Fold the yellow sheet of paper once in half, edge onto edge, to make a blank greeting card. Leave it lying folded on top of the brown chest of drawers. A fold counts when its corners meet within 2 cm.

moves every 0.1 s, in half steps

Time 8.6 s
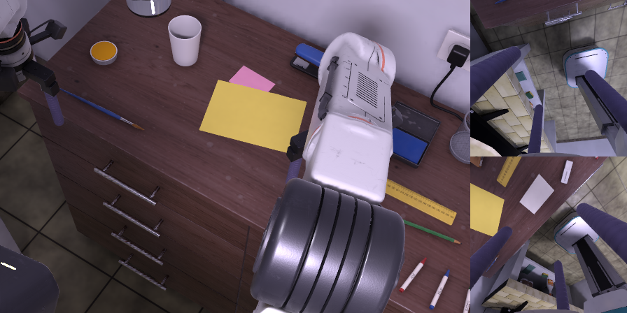C559 R547731381500600500585500448116e522625295 L421731410500600500585500448116e433617325

R499498498500500500462 L499498498
R498502505503496503500 L509502505
R497506519506490508500 L524506516501496502500e507508521
R496512530509484511500 L540510527501494502500e502508530
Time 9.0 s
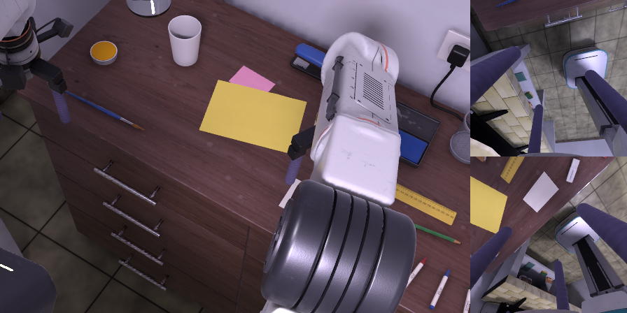C559 R546732384496600502588505453116e524626296 L424732412499600500586501450116e433618327

R496516536513482514500 L549512533501494502500e501508539
R491518541516478517500 L553516538501494502500e502510545
R491518545519476518500 L559518540501494502500e513520546
R490522548521474519500 L564520542503492503500e515524550
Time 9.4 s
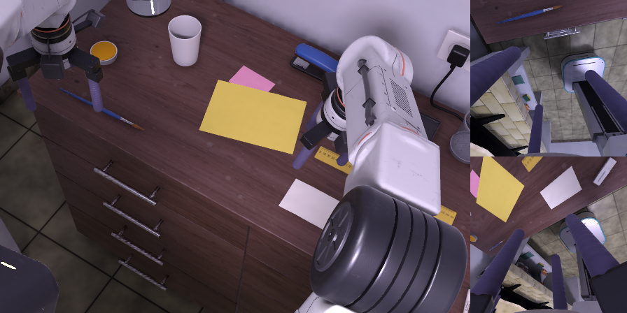C559 R545737394482598512593521470078e536633298 L437736421497600500589503454116e435621335

R490522552526474519500 L568520547503492503500e518528553
R490526554528472519500 L571524550503492501500e526536556
R489528555528472519500 L574528551503490501500e522542562
R487532556529472518500 L576530555503490503500e527548563
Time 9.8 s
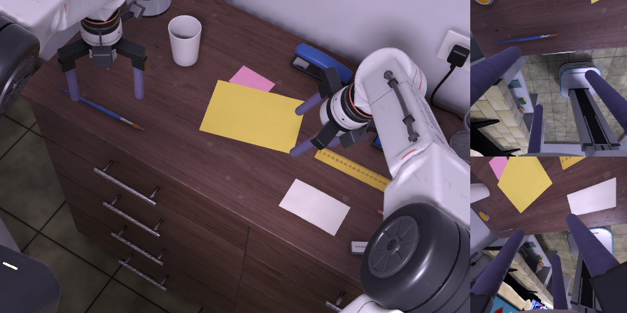C559 R543743407464590525593538496078e551645300 L453742433495600501592505461116e439627347

R487534556531472517500 L576534555503492503500e526554565
R488536553532474514500 L575538553503492503500e526560565
R487538551532476514500 L573540554503490501500
R487540547534478514500 L570544551503492501500
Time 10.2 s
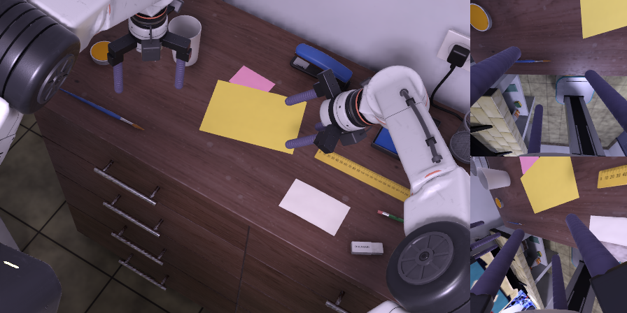C559 R540752419449578536586545524078e562663304 L470751445492600502594508467116e445640360

R487544540533480512500 L566550548503494501500
R487544536531482511500 L563554545503494501500
R487544530528484510500 L557558541503494501500
R489544524525488509500 L545562535503496501500
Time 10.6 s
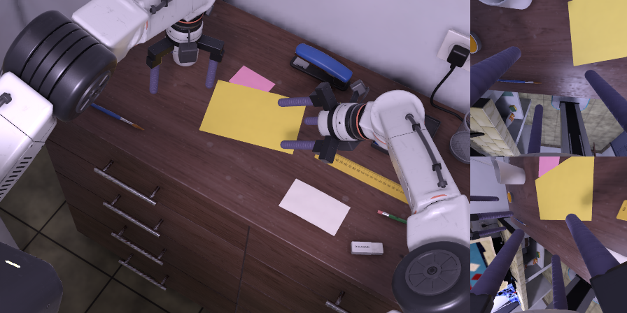C559 R538762427438564544578544545078e568682307 L484764455490599502595510471116e452658370

R488544518525490507500 L536564528503496501500
R488542512518492506500 L527564521
R491540508510496502500 L519562514
R492536506 L512556508
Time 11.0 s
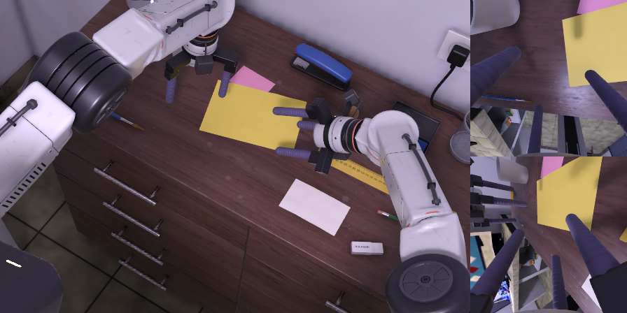C559 R536772430433557548574541554078e569695308 L490778460489599502596511473116e455674377

R490530502 L505550502
R494518501 L500532500
R497506499 L497512499
hold
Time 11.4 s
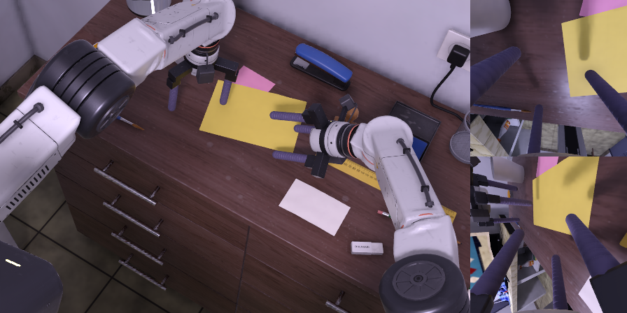C559 R536776430434557548574541554078e568698310 L490784460489599503596511473116e455679379

R498498496
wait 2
L498498496
R496496495 L498496494
hold
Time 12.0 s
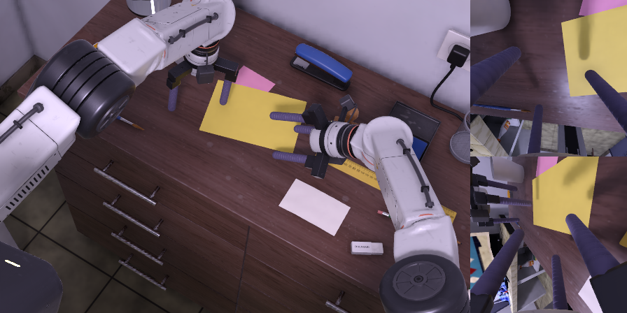C559 R535776430434557548574541553078e568698310 L490784460490599503596511473116e455679378

hold
L497498497
hold
L499502498
L502514499
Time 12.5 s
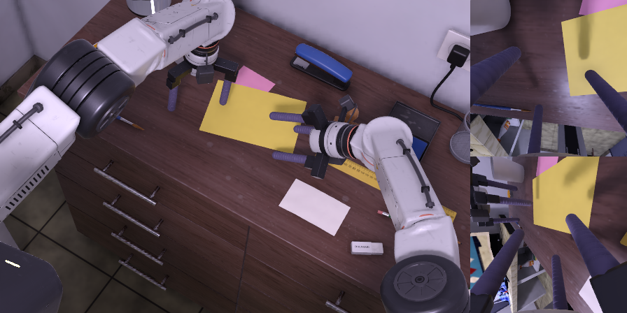C559 R535776430434557548574541553078e568698309 L490784460490599503596511473116e455679378

L504526500
L504526500
L500520500
L497514499
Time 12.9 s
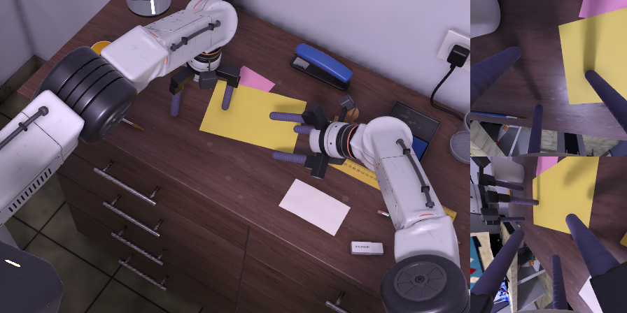C559 R535776430434557548574541553078e568698309 L492790461489599503596511473116e455684380

L494510496502502499500
L487512490500508500500
L477512486500514500500
L467512484501520502500
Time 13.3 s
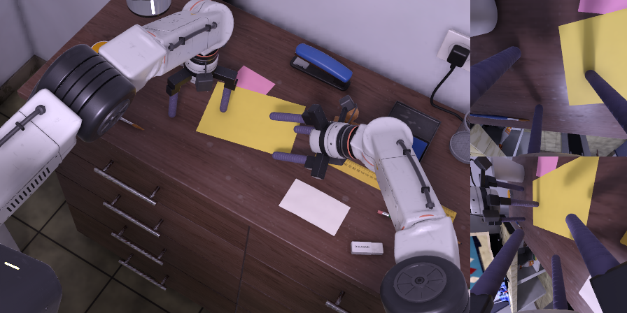C559 R536776430434557548574541553078e568698310 L490790460491600503594509468116e455681379

L461510480502522504500e506480489
L464510481501520502500e508484488
L471510484501516502500e504492494
L483510490502510504500e503504501
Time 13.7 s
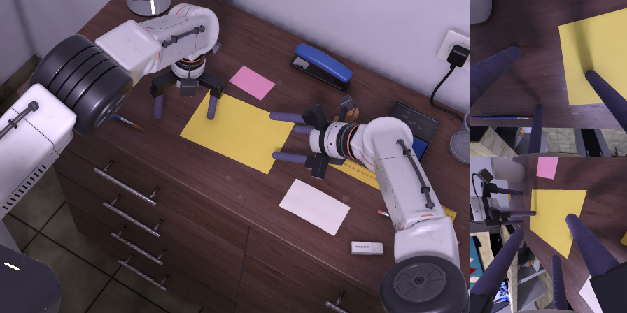C559 R535776430434557548574541553078e568698310 L484790457492600504589509455116e455674377

hold
hold
L494512496501502502460
R498502501 L494514496501502502460
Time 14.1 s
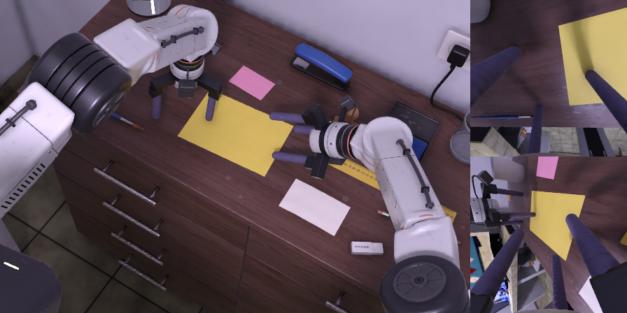C559 R535776430434557548574541553078e568698310 L484790456492600504588509454116e455674377

R495506504 L492514497502500504460
R492508506 L493514499502500504470
R488508507
R482508508
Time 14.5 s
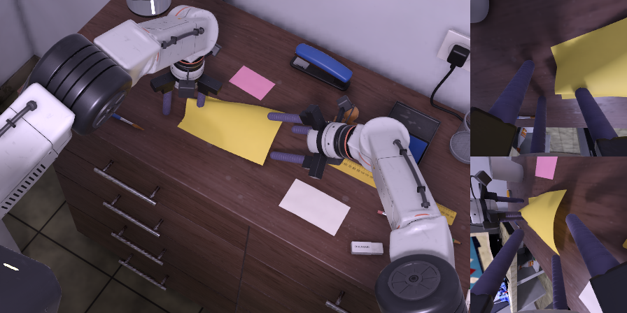C559 R535777431434557548574541553078e567700311 L484790456492600505588510454066e455674377

R474506511
R466506517
R458504520
R458500520
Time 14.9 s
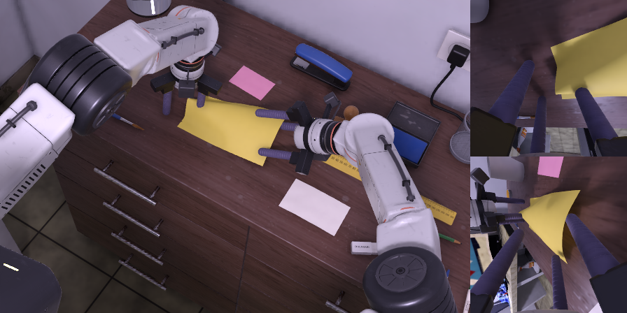C559 R527779434433557548574541554078e563701315 L484790456492600505588510453066e455674377

R464496518
R471490514
R481484510
R489488505
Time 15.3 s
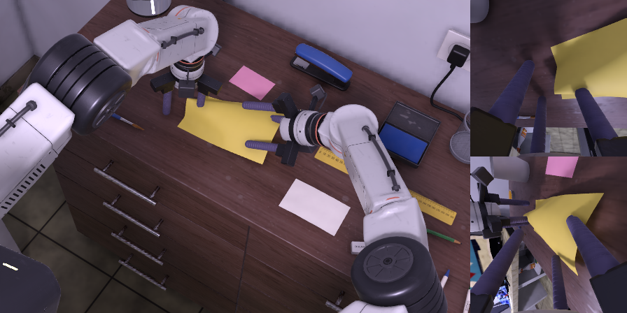C559 R521777438434557548574541553078e560700317 L484790456492600505588510453066e455674377

R494496501
hold
hold
L497500499500500500500
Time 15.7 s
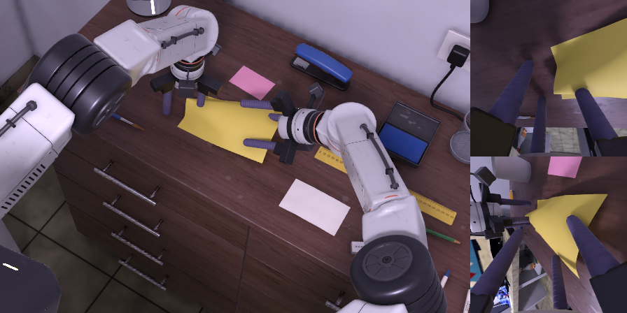C559 R521777438434557548574541553078e560700317 L484790456492600504588509453066e455674377

hold
hold
hold
hold
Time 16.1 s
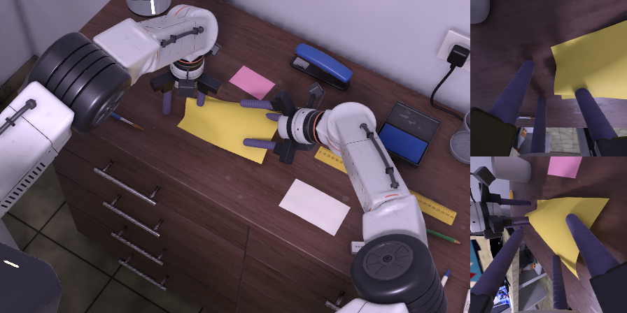C559 R521777438434557548574541553078e560700317 L484790457492600504588509453066e455674377

L499498498500500500500
hold
hold
hold
R498494496 L494504496501500502540
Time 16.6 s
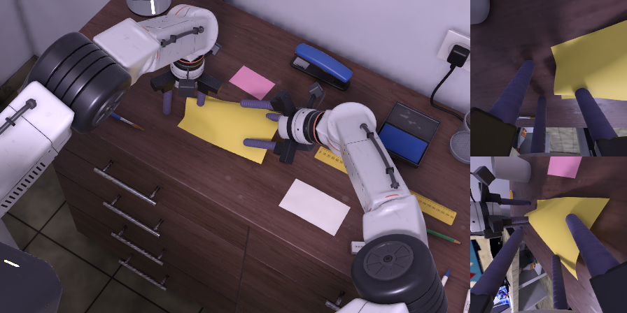C559 R521777438434557548574541553078e560699317 L484790457492600504588509453066e455674377

R498490496 L492510497501500502540
R499486498 L494512496501500502540
R499480498 L494512496501500502540
R498462501 L496512495501500502533
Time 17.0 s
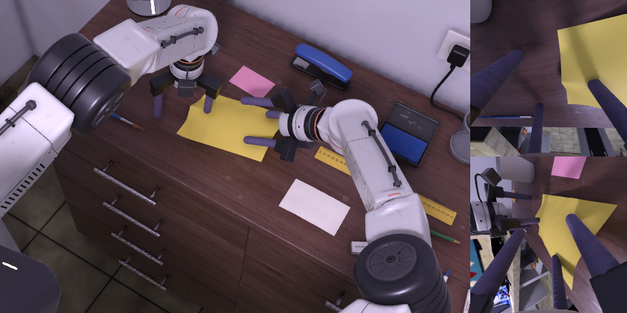C559 R521773438434557548574541553078e561697317 L484790457491600505588510454111e455674377

R496446502
R486440504
R478444509
R471448514
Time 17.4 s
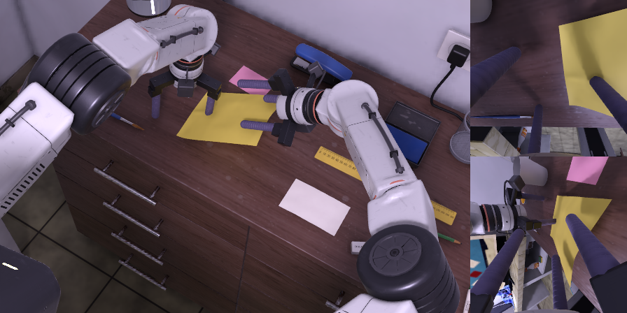C559 R518761440434558548574541553078e560690316 L484790457491600505588510454116e455674377

R466450517
R460454519
R457462521
R451482523
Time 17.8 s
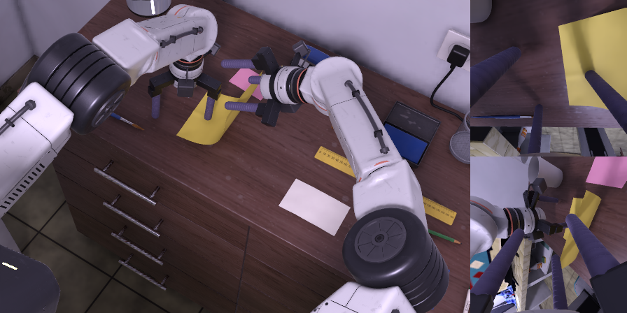C559 R509752444434558548574541553078e556685319 L484790457491600505588510454116e455674377

R451500523
R462526518
R477546512
R494556502
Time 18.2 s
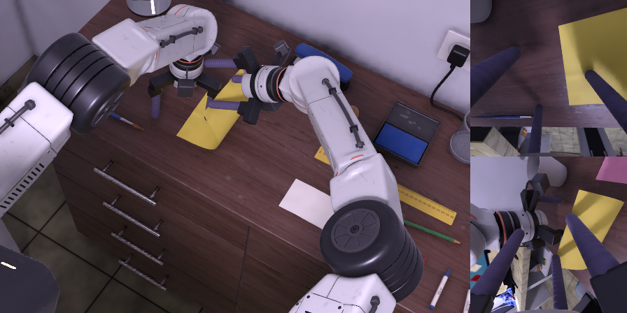C559 R502759448434558548574541554078e550689324 L484790457492600505588510453116e455674377

R507552495
R507532495
R503510497
R499498498
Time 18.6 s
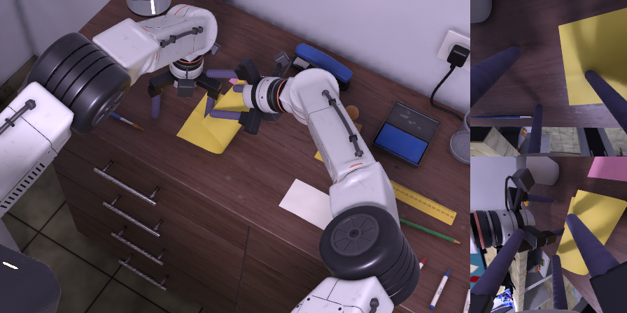C559 R503765447434557548574541554078e550693325 L484790457492600505588510454116e455674377

hold
hold
R501516493500500500460
R502532490500500500460
R493532494500500500460
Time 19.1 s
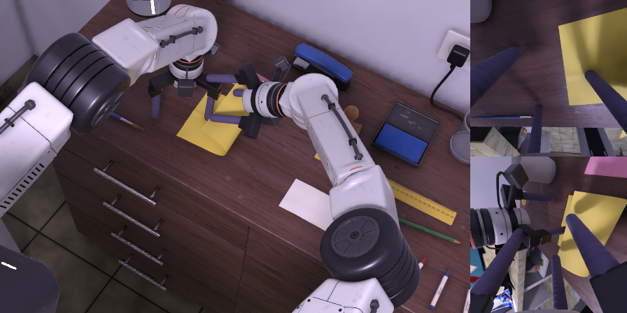C559 R503768447434558548574541553078e551695324 L484790457492600505588510454116e455674377

R481522502
R470512506500500500460
R466508508500502500476
R475514507
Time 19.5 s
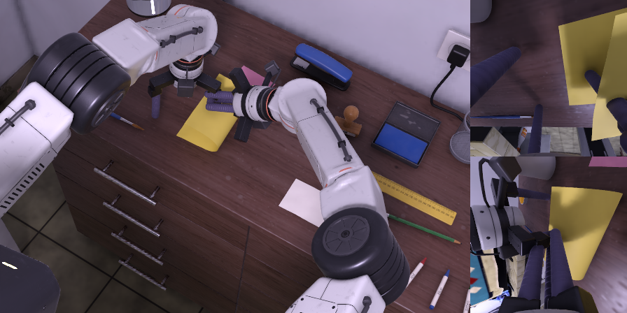C559 R498772448434557548574541553014e548698326 L484790457492600505588510454116e455674377

R486526504500500500500
R493534503
R491538504
R489538505
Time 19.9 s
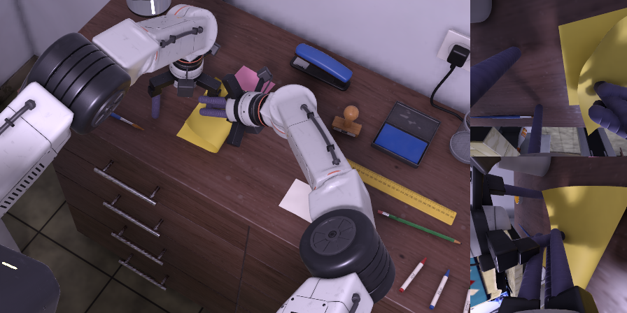C559 R495780449433557548574541553014e545703328 L484790457492600505588510454116e455674377

R487534506
R488526503
R494522501
R497514499
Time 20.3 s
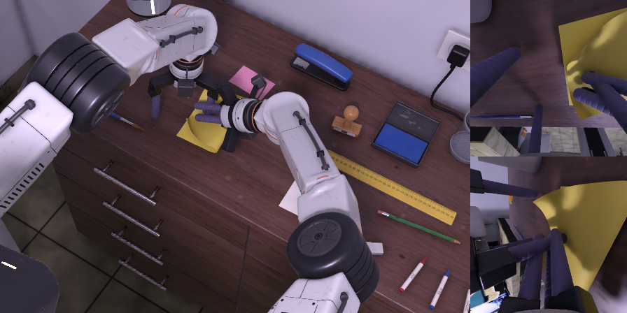C559 R493786450433557548574541553014e542709330 L484790457492600505588510454116e455674377

R499510498 L498512494
R499506498 L496498495
L492484497
L485472506
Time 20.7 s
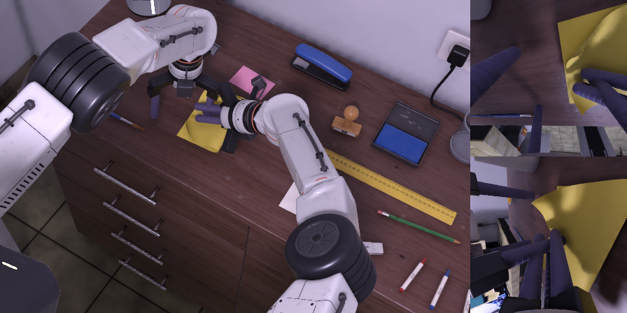C559 R493787451433557548574541553013e541710330 L483789456491599505588510454116e455673376

R498506496 L481464510
L487468506
L503474497
L522490486
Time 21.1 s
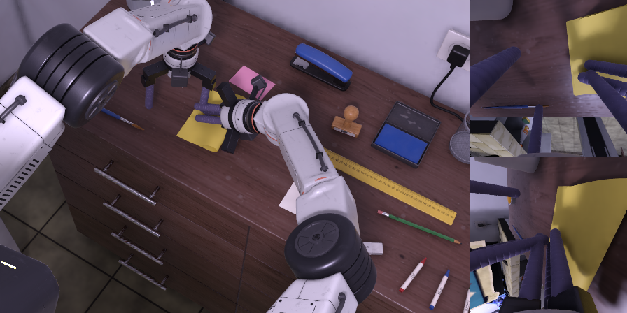C559 R493787451433557548574541553013e541710330 L481783457491599505588511454116e453668376

L534506479
L528524484
L516536491
L505540496
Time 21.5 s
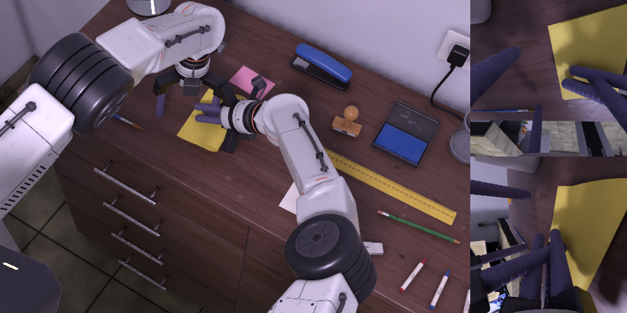C559 R493787451433557548574541553013e541710330 L487787454490599505588511454116e456672375

L501532497
L499518498
hold
hold
